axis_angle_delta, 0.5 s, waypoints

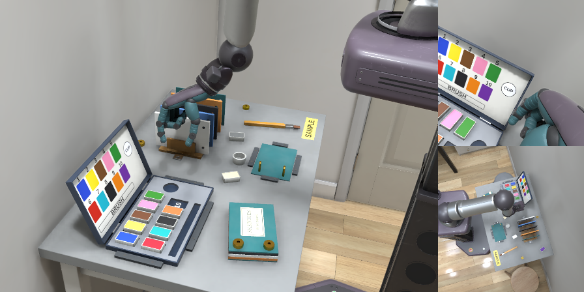R 489 134 127, -7 30 -95, 97 25 1, 28, tips 16 17 124, 15 77 126, 7 43 74, -9 40 65, -21 39 59. Base. Camera 27 931 705, 34 -77 -54, -90 -43 4

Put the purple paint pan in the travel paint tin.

position: 9.1 -19.7 3.4; rotation: -0.88 -0.27 0.39 22.3; gripper: 2.8; thumb: 0.0 0.0 0.0; index: 0.0 0.0 0.0; middle: 0.0 0.0 0.0; ring: 0.0 0.0 0.0; little: 0.0 0.0 0.0
base: 0.0 0.0 0.0
